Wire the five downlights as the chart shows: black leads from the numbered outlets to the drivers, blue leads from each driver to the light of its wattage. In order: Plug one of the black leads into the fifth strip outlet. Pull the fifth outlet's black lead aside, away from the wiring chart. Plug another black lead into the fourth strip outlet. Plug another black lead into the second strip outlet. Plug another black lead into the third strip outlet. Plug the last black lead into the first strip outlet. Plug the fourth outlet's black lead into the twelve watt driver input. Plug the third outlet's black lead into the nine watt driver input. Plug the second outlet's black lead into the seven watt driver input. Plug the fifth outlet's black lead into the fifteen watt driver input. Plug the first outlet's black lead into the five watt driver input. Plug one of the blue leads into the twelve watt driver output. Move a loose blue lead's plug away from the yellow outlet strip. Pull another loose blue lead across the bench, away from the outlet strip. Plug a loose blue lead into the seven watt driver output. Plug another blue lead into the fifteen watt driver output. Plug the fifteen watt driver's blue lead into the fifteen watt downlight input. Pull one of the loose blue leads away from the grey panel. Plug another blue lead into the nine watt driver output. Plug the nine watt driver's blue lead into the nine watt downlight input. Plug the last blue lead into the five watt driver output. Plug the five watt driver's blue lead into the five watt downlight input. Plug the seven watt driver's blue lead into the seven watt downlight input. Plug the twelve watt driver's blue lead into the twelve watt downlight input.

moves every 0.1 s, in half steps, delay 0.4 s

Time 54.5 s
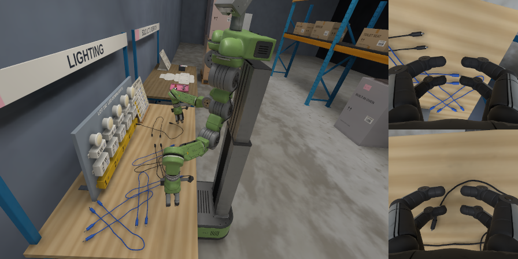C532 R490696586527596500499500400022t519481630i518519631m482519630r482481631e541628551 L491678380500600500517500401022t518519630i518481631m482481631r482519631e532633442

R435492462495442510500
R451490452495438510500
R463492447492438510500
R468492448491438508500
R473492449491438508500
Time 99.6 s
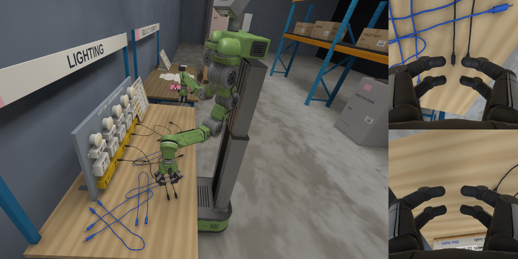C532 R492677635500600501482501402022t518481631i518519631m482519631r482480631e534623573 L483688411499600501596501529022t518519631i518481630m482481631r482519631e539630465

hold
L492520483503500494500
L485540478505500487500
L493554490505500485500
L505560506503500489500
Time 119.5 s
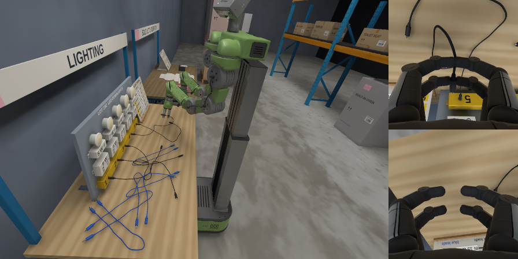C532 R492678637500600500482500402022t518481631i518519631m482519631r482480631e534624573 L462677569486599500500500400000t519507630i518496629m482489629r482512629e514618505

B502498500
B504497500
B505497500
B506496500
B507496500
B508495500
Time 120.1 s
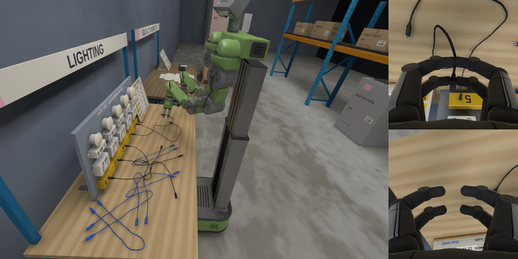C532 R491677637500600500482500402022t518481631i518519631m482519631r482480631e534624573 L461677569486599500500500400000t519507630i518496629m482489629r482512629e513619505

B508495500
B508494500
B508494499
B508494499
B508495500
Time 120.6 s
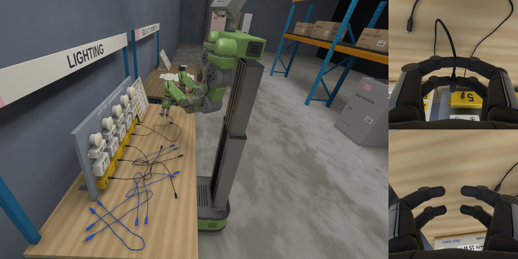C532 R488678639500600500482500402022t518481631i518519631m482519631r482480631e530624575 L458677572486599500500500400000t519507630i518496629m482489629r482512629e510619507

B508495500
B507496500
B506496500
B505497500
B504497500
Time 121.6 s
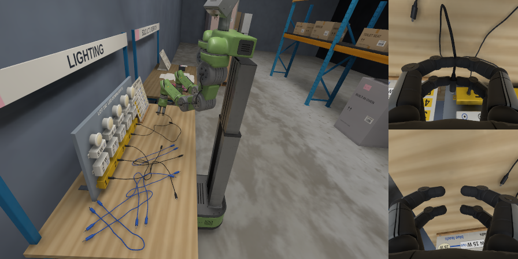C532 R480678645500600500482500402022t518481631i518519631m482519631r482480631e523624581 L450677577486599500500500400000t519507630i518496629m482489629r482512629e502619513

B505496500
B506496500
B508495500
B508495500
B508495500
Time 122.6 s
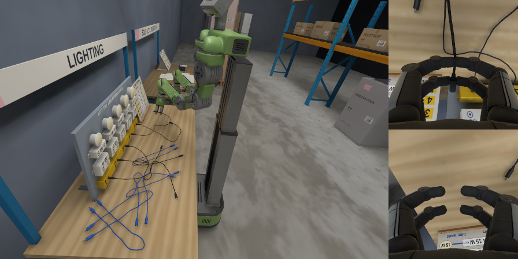C532 R475678648500600500482500402022t518481631i518519631m482519631r482480631e518624584 L445677580486599500500500400000t519507630i518496629m482489629r482512629e497619516

hold
hold
hold
hold
hold
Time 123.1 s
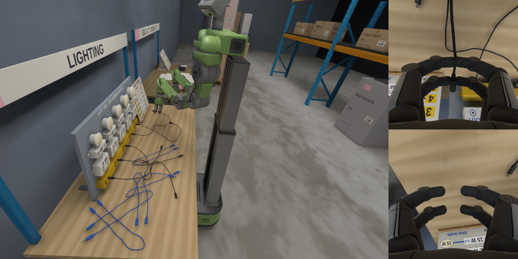C532 R473678650500600500482500402022t518481631i518519631m482519631r482480631e515624585 L443677582486599500500500400000t519507630i518496629m482489629r482512629e495619517

L498496480
L496492457
L496488433500498500500
L490484415
L479486411500498500500
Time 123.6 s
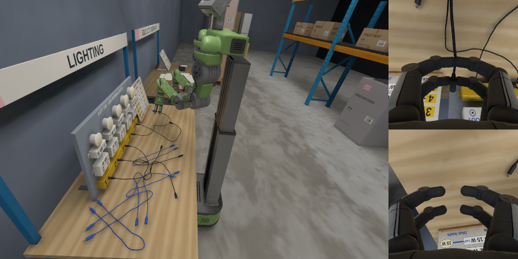C532 R473678649500600500482500402022t518481631i518519631m482519631r482480631e515624585 L443677582486599500500500400000t519507630i518496629m482489629r482512629e495619517

L464492416
L443504438499498499500
L427512461497498500500
L424516480499498501500
L435516491
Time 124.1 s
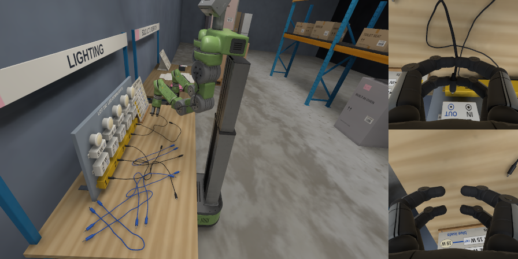C532 R473678649500600500482500402022t518481631i518519631m482519631r482480631e515624585 L440674564486599501501501400000t519507630i518496629m482489629r482512629e498623505

L453510496
L472504499
L490502498
L499500499
L501498499
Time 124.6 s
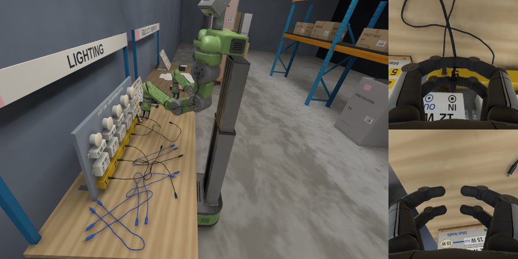C532 R473678650500600500482500402022t518481631i518519631m482519631r482480631e515624586 L421678554487599500502500400000t519507630i518496629m482489629r482512629e489621505

hold
hold
L499498499
L494498497
L493498498
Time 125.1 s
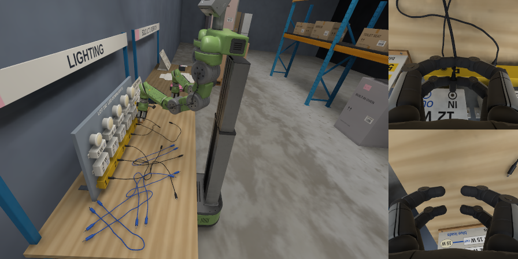C532 R473678649500600500482500402022t518481631i518519631m482519631r482480631e515624585 L417679554486599500502500400000t519507630i518496629m482489629r482512629e486620506

L493498498
L496498498
L496498498
L496494498
L496490498
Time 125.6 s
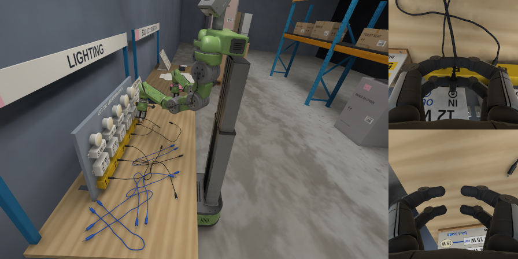C532 R473678649500600500482500402022t518481631i518519631m482519631r482480631e515624585 L416678554486599500502500400000t519507630i518496629m482489629r482512629e486620506

L493488498
L492488500
L489490499
L487492498
L485492498m500521486
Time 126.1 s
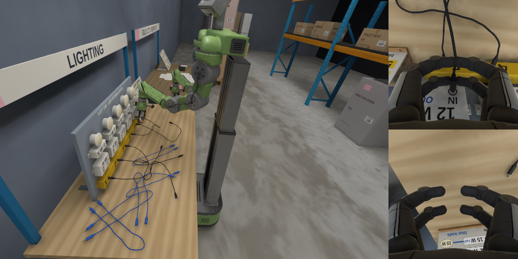C532 R473678649500600500482500402022t518481631i518519631m482519631r482480631e515624585 L415678554486599500502500400000t519507630i518496629m482489629r482512629e484619507

L483490499
L480488499
L480490499i500521485
hold
L489490499r500478486
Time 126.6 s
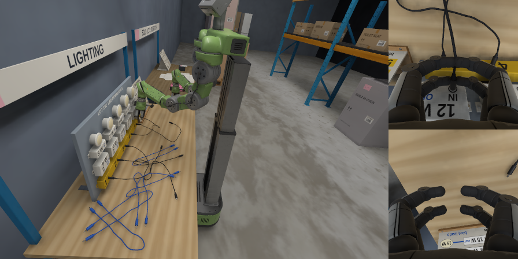C532 R473677650500600500482500402022t518481631i518519631m482519631r482480631e515624586 L413677554486599500502500400000t519507630i518496629m482490629r482512629e483618507

L493492498
L496496498
L500498500
L503496500
L504496499
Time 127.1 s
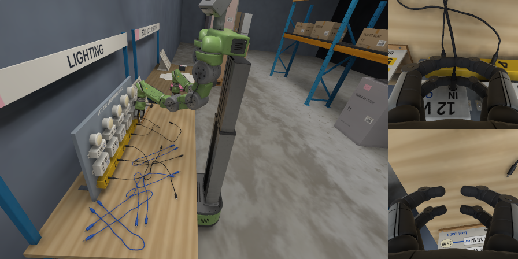C532 R473678650500600500482500402022t518481631i518519631m482519631r482480631e515624586 L413677554486599500502500400000t519507630i518496629m482489630r482512630e482618508

hold
hold
Lt500487491i500520486r500479487
L501498499t500494495i500510492m500513492r500487492
Lt500505499i500494499m500500498r500499498
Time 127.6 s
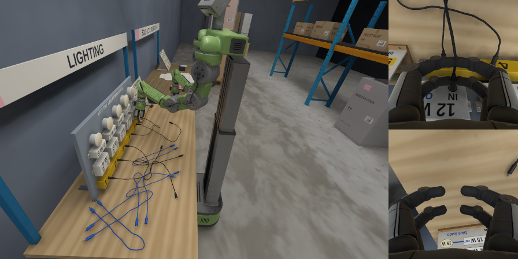C532 R473678649500600500482500402022t518481631i518519631m482519631r482480631e515624585 L413677554486599500502500400000t519507630i518496629m482489630r482512630e483618507

Lt500512502i500485502m500492501r500507501
Lt500513502i500483502m500491501r500507501
Lt500510501i500486502m500491501r500507501
Lt500503500i500495501m500496501r500504501
Lt500499500i500499500m500499500r500501500
L504494499t500498500i500501500m500501500
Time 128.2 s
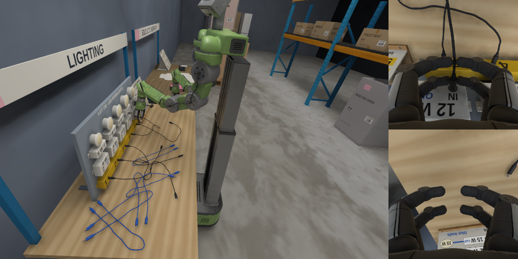C532 R473678649500600500482500402022t518481631i518519631m482519631r482480631e515624585 L413677554486599500502500400010t519514630i518489629m482486630r482515630e483618507

L510486499i500501500
L530484497500504500500
L555486495500510500500
L581486494499516499500
L601482492500520497500
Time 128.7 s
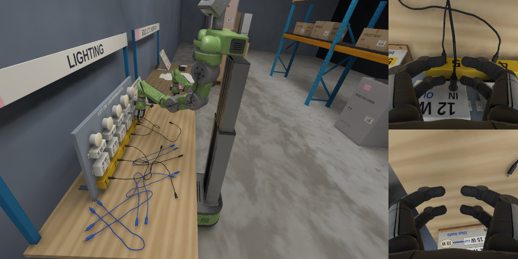C532 R473678649500600500482500402022t518481631i518519631m482519631r482480631e515624585 L413676554486599500502500400023t519519631i518480631m482480631r482520631e483618507

L608484485500526497500e567522461
L604492478499532496500e563524456
L590506456497544494500
L572518437496556493500
L550530424496562493500
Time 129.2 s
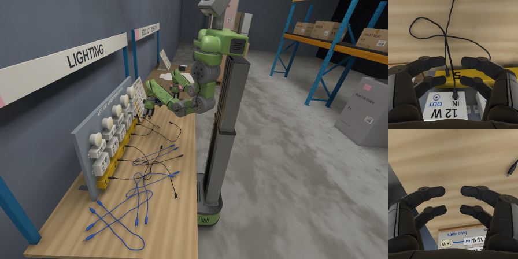C532 R473678649500600500482500402022t518481631i518519631m482519631r482480631e515624585 L433672553486599502488501401022t519519631i518481631m482481631r482520631e496622501

L533536418496564493500
L526538416496562493500
L522538417496562496500
L521538419494562497500
L521538422493562498500
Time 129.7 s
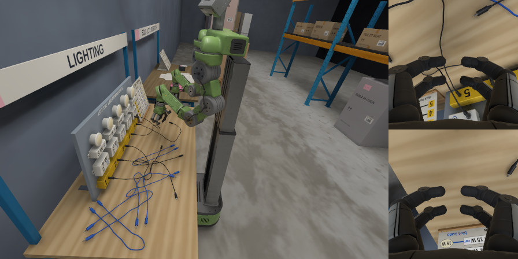C532 R473678649500600500482500402022t518481631i518519631m482519631r482480631e515624586 L453676538492600505443500418022t519519631i518481631m482481631r482520631e513629486

L519546426493564498500
L516554431494562500500
L512562448494554500500
L507564466494542500500
L502552485496528501500
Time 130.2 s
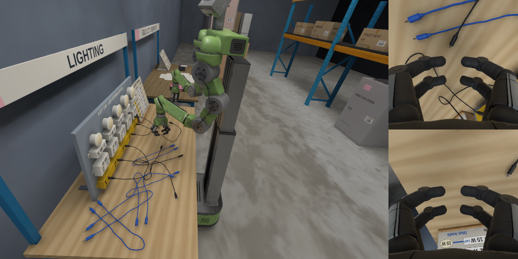C532 R473678649500600500482500402022t518481631i518519631m482519631r482480631e515624586 L458687517499600504407500463022t519519631i518481631m482481631r482520631e525633476

L500534494499514501500
L501518499
L500504500500502503500
hold
L501498499500500500500
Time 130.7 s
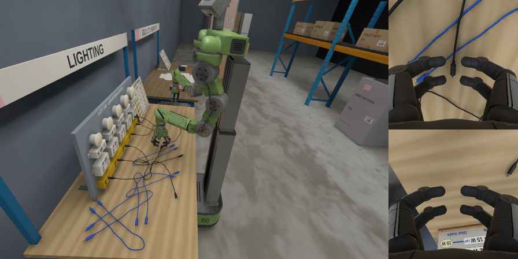C532 R473678649500600500482500402022t518481631i518519631m482519631r482480631e515624586 L460702507500600500400500503022t519519631i518481631m482481631r482520631e530636474

hold
L501500499
L501502499
L501508499
L500518500
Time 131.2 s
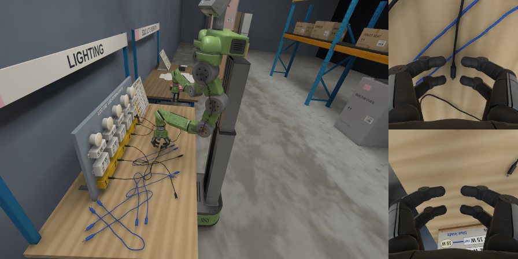C532 R473678649500600500482500402022t518481631i518519631m482519631r482480631e515624586 L460703506500600500400500504022t519519631i518481631m482481631r482520631e530636474

L501526499
L501530499
L500528500
L500522500
L501516499
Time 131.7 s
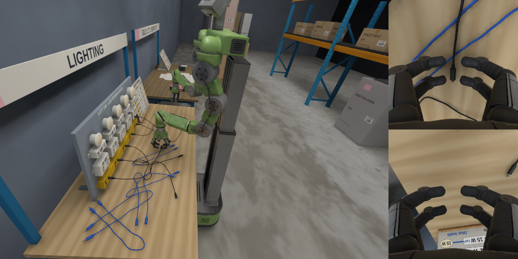C532 R473678649500600500482500402022t518481631i518519631m482519631r482480631e515624586 L460706506500600500400500504022t519519631i518481631m482481631r482520631e530637474

L503514497
hold
L501504499
hold
hold
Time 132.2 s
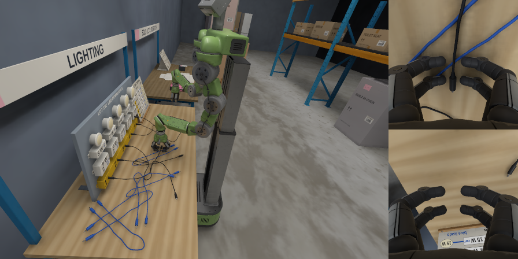C532 R473678649500600500482500402022t518481631i518519631m482519631r482480631e515624586 L460713506500600500400500504022t519519630i518481630m482481630r482519630e529638475

Lt500496500i500505500m500505500r500495500
hold
hold
Lt500497500i500505500m500505500r500495500
Li500504500
Lt500497500i500504500m500504500r500496500
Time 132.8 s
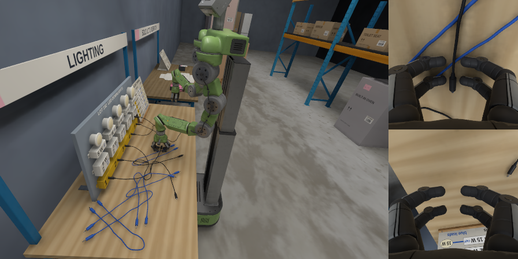C532 R473678649500600500482500402022t518481631i518519631m482519631r482480631e515624586 L460713506500600500400500504018t519517630i518483630m482482630r482518630e529638475

Lt500497501i500504501m500500501r500500501
Lt500497500i500504500
Lt500496500i500504500
Lt500496500i500505500r500501500
Lt500496500
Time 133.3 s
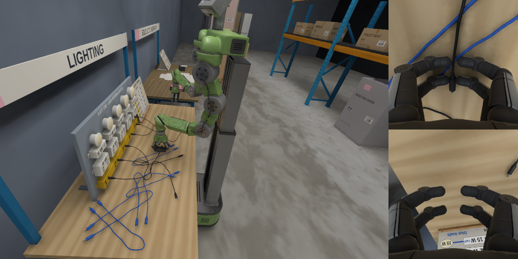C532 R473678649500600500482500402022t518481631i518519631m482519631r482480631e515624586 L460713507500600500400500504008t519513630i518489630m482486630r482512630e529638475

Lt500496500i500505500
Lt500501500i500501500
Lt500495496i500509494m500509495r500490495
Lt500490492i500518488m500518489r500482489
Lt500485489i500523483m500523485r500477485
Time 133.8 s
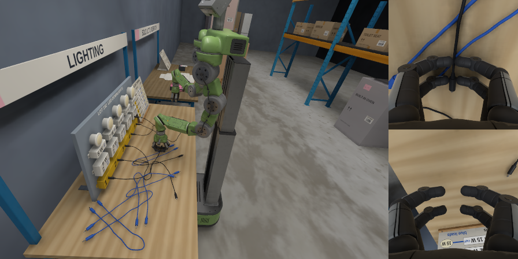C532 R473678649500600500482500402022t518481631i518519631m482519631r482480631e515624586 L460713507500600500400500504001t519509631i518492631m482486631r482514631e529638475

L501498499m500521486r500479486
L501490499i500521485m500521487
L500482500r500480487
L501474499
L501472499
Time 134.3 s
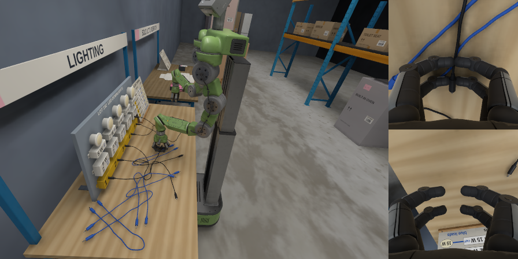C532 R473678649500600500482500402022t518481631i518519631m482519631r482480631e515624586 L460713506500600500400500504000t519508629i518494629m482488629r482511629e529638475

L501472499
L501480499
L501490499
hold
hold
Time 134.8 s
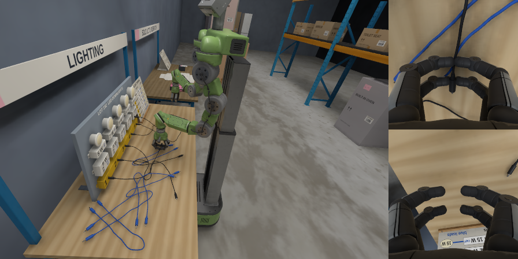C532 R473678649500600500482500402022t518481631i518519631m482519631r482480631e515624586 L460707507500600500400500504000t519508630i518494630m482488629r482511629e530637474

hold
hold
hold
hold
hold
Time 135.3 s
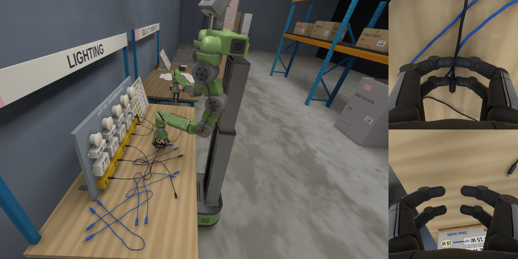C532 R473678649500600500482500402022t518481631i518519631m482519631r482480631e515624586 L460705506500600500400500504000t519508630i518494630m482488629r482511629e530637474

hold
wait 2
Lr500479487
hold
Lt499486493i500518490
Lt500493507i500498504
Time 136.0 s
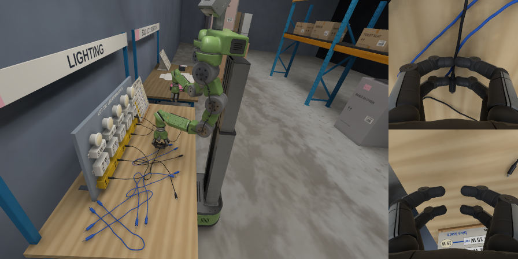C532 R473678649500600500482500402022t518481631i518519631m482519631r482480631e515624586 L460705506500600500400500504000t519508630i518494630m482488629r482511629e530637474

Lt500505508i500489506
Lt500520509i500488506
Lt500520508i500488505
Lt500519505i500487504
Lt500517502i500487504
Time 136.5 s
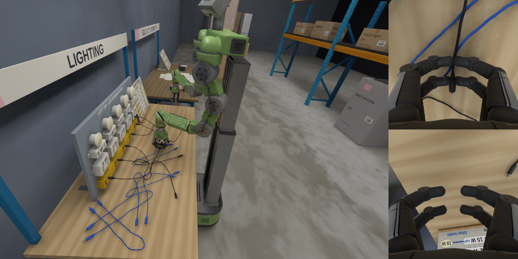C532 R473678649500600500482500402022t518481631i518519631m482519631r482480631e515624586 L460706506500600500400500504000t519506636i518490635m482488629r482511629e530637474

Lt500514500i500489503
Li500492503
Lt500503499i500494503
hold
hold
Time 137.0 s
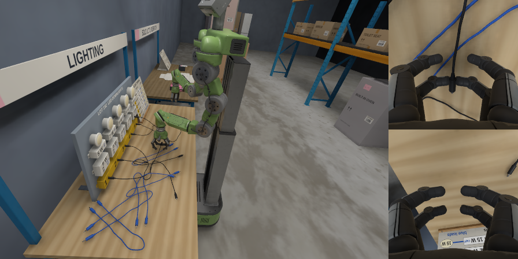C532 R473678649500600500482500402022t518481631i518519631m482519631r482480631e515624586 L460705506500600500400500504049t519536643i518471641m482488629r482511629e530637474

hold
L501476499500496500500
L501450499501492501500
L503422497503490500500
L502402493501484499500
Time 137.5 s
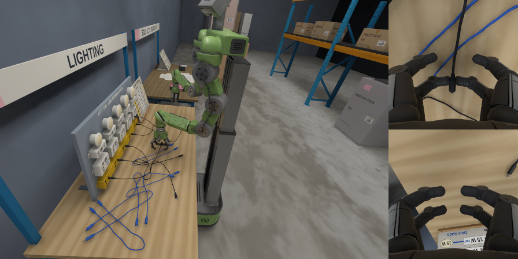C532 R473678649500600500482500402022t518481631i518519631m482519631r482480631e515624586 L460705506500600500400500504058t519539642i518465644m482488629r482511629e530637474

L493400474501476499500
L476412456501468499500e487486515
L443442449501468499500
L413472449501472499500
L402488449501474499500
